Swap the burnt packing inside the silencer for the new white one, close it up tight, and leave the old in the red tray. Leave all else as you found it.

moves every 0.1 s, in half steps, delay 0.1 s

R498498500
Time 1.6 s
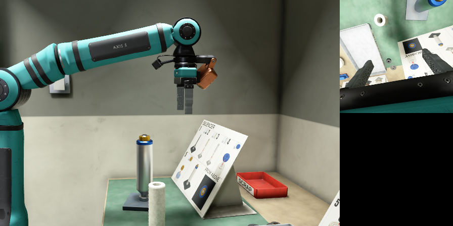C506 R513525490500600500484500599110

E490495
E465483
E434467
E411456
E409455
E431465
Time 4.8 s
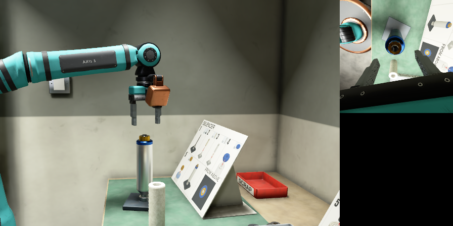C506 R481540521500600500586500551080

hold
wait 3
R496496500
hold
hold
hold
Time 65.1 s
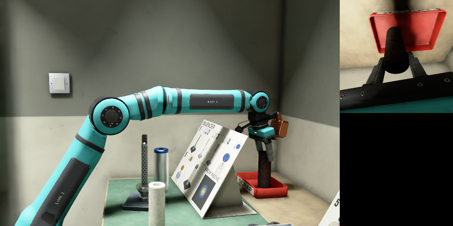C506 R596579554524597509466500594048

R499516497
hold
hold
hold
R498502499500502500523
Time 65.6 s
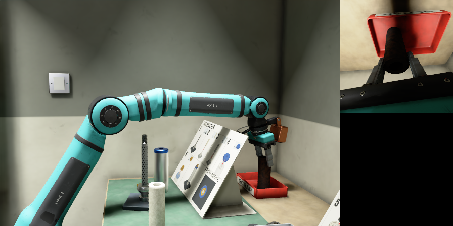C506 R596583554525596509466500594048

hold
hold
hold
R499492497
R499480497
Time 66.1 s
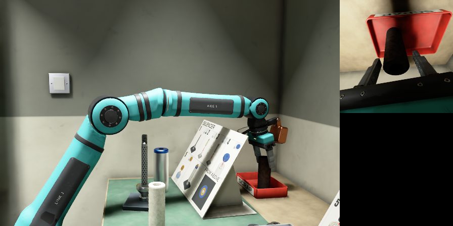C506 R596584554525596509467500595071

R499462497
R499442497
R498430499
R498434499
R498450499
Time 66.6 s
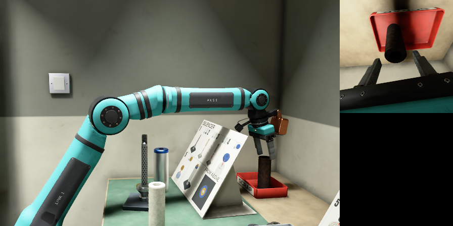C506 R596574554525596509467500595071

R497472497
R499486497
hold
hold
hold
R492468493499498502500
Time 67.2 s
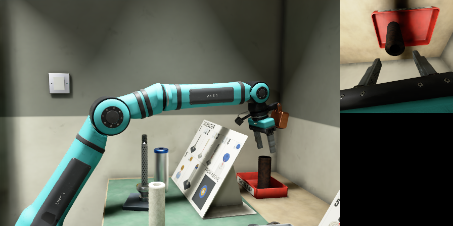C506 R596569554525596509467500595071

R483438488
R465408473499496504500
R445402457498496506500
R427406442497496508500
R414416432497496508500
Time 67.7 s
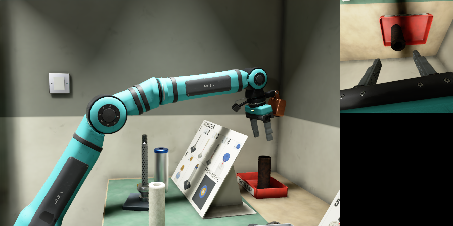C506 R590555549522597508465500594071

R405430428498496506500
R401442424498496506500
R399452422498496506500
R397460418497498507500
R395468419497496507500
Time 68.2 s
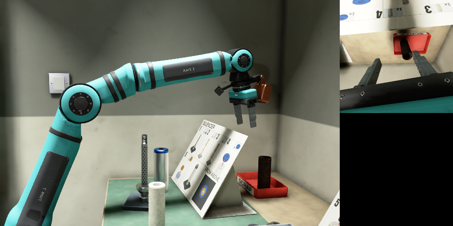C506 R569541533518598507462500593071

R393474417497496507500
R391484418497496507500
R392490417497496507503
R392500416
R392506418498496505500
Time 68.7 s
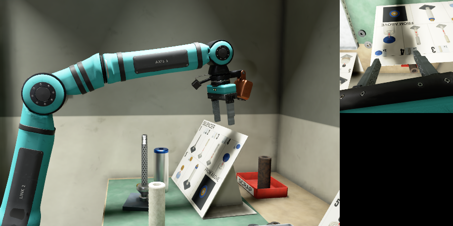C506 R546537515512599506460500591074

R392516419495496506500
R394524419495496506500
R397536422495496506500
R399544422497496507500
R400554426497496507500
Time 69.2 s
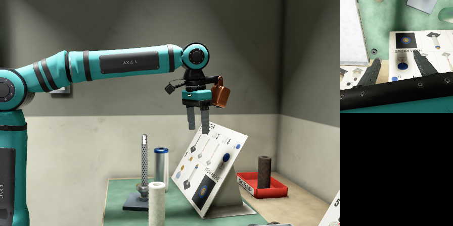C506 R522543497508600504457500590074

R404560427497496507500
R405566431
R409568432497496505500
R413576438496496507500
R421582444496496507500
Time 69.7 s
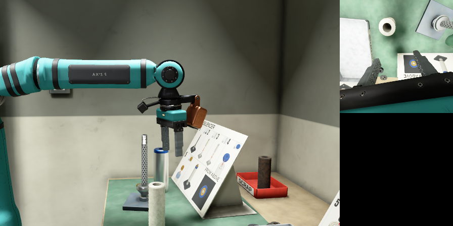C506 R502557481504600502454500589074

R444580460495498504500
R467568476496498503500
R487542491
R495520497
hold
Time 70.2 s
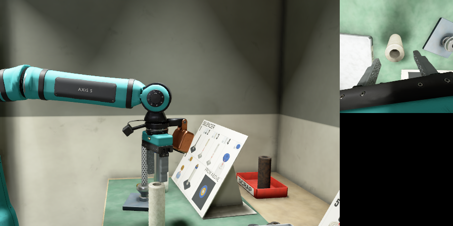C506 R493573474500600500453500588074

hold
hold
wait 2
R499524497500500500492
R501548494500500500484
R499564493
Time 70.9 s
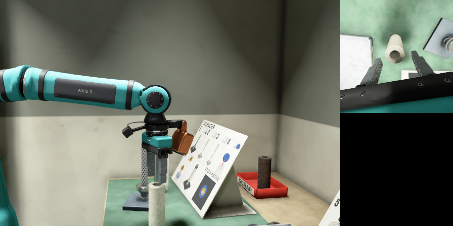C506 R492575474500600500453500588058

R497556496
R496536498
R497516501
hold
R499498502500500500460
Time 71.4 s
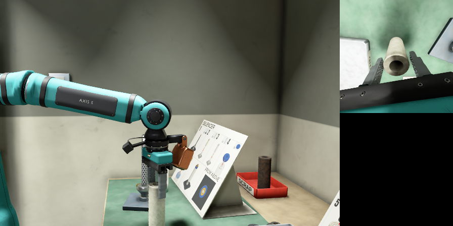C506 R493584473500600500453500588058

R498498499500500500460
R498498499500500500460
R498498499500500500490
R497498501500500500490
R497498501500500500490
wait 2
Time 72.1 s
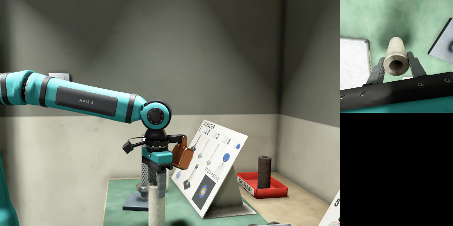C506 R492584473500600500453500588048

R500498500
hold
hold
hold
R496470503500498500500
R494438506500496500500
